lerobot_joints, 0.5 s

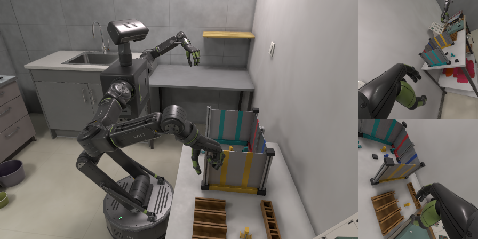R joints 52 85 -28 83 98 -77 -39, 449 -541 283, 11 -17 -98, 85 53 1, 46, tips 15 17 124, 24 77 125, 6 77 125, -10 41 66, -21 38 59. L joints 122 104 -92 102 131 -80 -44, 341 424 337, 22 -26 -94, -60 72 -35, 44, tips 15 -17 124, 23 -76 125, 6 -76 125, -10 -40 66, -21 -39 60. Torso joints 391. Base. Camera 427 -1115 793, -10 86 -50, 99 12 0
{"right_j1.pos": 51.7, "right_j2.pos": 85.1, "right_j3.pos": -27.5, "right_j4.pos": 83.3, "right_j5.pos": 97.6, "right_j6.pos": -77.3, "right_j7.pos": -39.2, "right_grip.pos": 48, "right_thumb_x.pos": 15.1, "right_thumb_y.pos": 16.6, "right_thumb_z.pos": 124.3, "right_index_x.pos": 23.7, "right_index_y.pos": 77.3, "right_index_z.pos": 125.1, "right_middle_x.pos": 6.1, "right_middle_y.pos": 77.4, "right_middle_z.pos": 125.1, "right_ring_x.pos": -9.9, "right_ring_y.pos": 40.7, "right_ring_z.pos": 66.3, "right_little_x.pos": -21.3, "right_little_y.pos": 38.5, "right_little_z.pos": 59.2, "left_j1.pos": 121.8, "left_j2.pos": 104.0, "left_j3.pos": -91.8, "left_j4.pos": 102.4, "left_j5.pos": 130.7, "left_j6.pos": -79.5, "left_j7.pos": -43.8, "left_grip.pos": 46, "left_thumb_x.pos": 14.7, "left_thumb_y.pos": -16.6, "left_thumb_z.pos": 123.9, "left_index_x.pos": 23.3, "left_index_y.pos": -76.1, "left_index_z.pos": 125.0, "left_middle_x.pos": 6.0, "left_middle_y.pos": -76.1, "left_middle_z.pos": 125.1, "left_ring_x.pos": -9.7, "left_ring_y.pos": -39.9, "left_ring_z.pos": 65.6, "left_little_x.pos": -21.4, "left_little_y.pos": -39.2, "left_little_z.pos": 59.5, "t1.pos": 391.2, "forward.pos": 0.0, "left.pos": 0.0, "turn_left.pos": 0.0}

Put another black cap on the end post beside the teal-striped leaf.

{"right_j1.pos": 48.5, "right_j2.pos": 87.0, "right_j3.pos": -27.1, "right_j4.pos": 98.7, "right_j5.pos": 107.1, "right_j6.pos": -74.5, "right_j7.pos": -39.0, "right_grip.pos": 49, "right_thumb_x.pos": 15.1, "right_thumb_y.pos": 16.3, "right_thumb_z.pos": 124.3, "right_index_x.pos": 23.7, "right_index_y.pos": 77.8, "right_index_z.pos": 125.1, "right_middle_x.pos": 6.1, "right_middle_y.pos": 77.8, "right_middle_z.pos": 125.1, "right_ring_x.pos": -9.9, "right_ring_y.pos": 40.7, "right_ring_z.pos": 66.4, "right_little_x.pos": -21.1, "right_little_y.pos": 38.5, "right_little_z.pos": 59.3, "left_j1.pos": 121.8, "left_j2.pos": 104.0, "left_j3.pos": -91.8, "left_j4.pos": 102.4, "left_j5.pos": 130.7, "left_j6.pos": -79.5, "left_j7.pos": -43.8, "left_grip.pos": 47, "left_thumb_x.pos": 14.9, "left_thumb_y.pos": -16.3, "left_thumb_z.pos": 123.9, "left_index_x.pos": 23.3, "left_index_y.pos": -76.1, "left_index_z.pos": 124.8, "left_middle_x.pos": 6.0, "left_middle_y.pos": -76.0, "left_middle_z.pos": 125.1, "left_ring_x.pos": -9.8, "left_ring_y.pos": -39.9, "left_ring_z.pos": 65.2, "left_little_x.pos": -21.3, "left_little_y.pos": -39.2, "left_little_z.pos": 59.6, "t1.pos": 391.2, "forward.pos": -0.1, "left.pos": -0.1, "turn_left.pos": 0.0}
